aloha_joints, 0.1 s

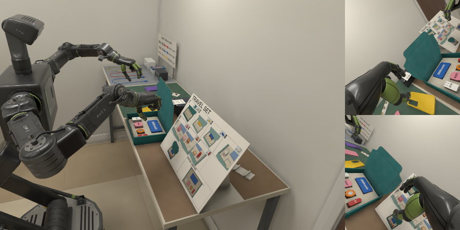R joints 96 71 -79 119 76 -46 27, 506 -210 221, 36 21 -91, 79 45 42, 56, tips 15 11 124, 23 82 126, 6 83 126, -10 40 66, -21 39 59. L joints 111 73 -96 119 78 -41 27, 504 223 223, 37 -20 -91, -79 44 -42, 45, tips 15 -17 124, 24 -76 125, 6 -77 125, -10 -40 66, -21 -39 60. Torso joints 357. Base. Camera 310 -1076 680, 28 84 -47, 96 -29 6
[1.940, 1.282, -1.672, 2.085, 1.359, -0.722, 0.477, 0.47, 0.015, -0.017, 0.124, 0.024, -0.076, 0.125, 0.006, -0.077, 0.125, -0.010, -0.040, 0.066, -0.021, -0.039, 0.060, 1.684, 1.247, -1.385, 2.080, 1.333, -0.794, 0.465, 0.59, 0.015, 0.011, 0.124, 0.023, 0.082, 0.126, 0.006, 0.083, 0.126, -0.010, 0.040, 0.066, -0.021, 0.039, 0.059, 0.357, 0.000, 0.000, 0.000]

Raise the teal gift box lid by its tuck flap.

[1.945, 1.278, -1.659, 2.080, 1.375, -0.737, 0.471, 0.47, 0.015, -0.017, 0.124, 0.024, -0.076, 0.125, 0.006, -0.077, 0.125, -0.010, -0.040, 0.065, -0.021, -0.039, 0.060, 1.694, 1.244, -1.379, 2.075, 1.347, -0.806, 0.458, 0.58, 0.015, 0.011, 0.124, 0.023, 0.081, 0.126, 0.006, 0.083, 0.126, -0.010, 0.040, 0.066, -0.021, 0.039, 0.059, 0.331, 0.000, 0.000, 0.000]
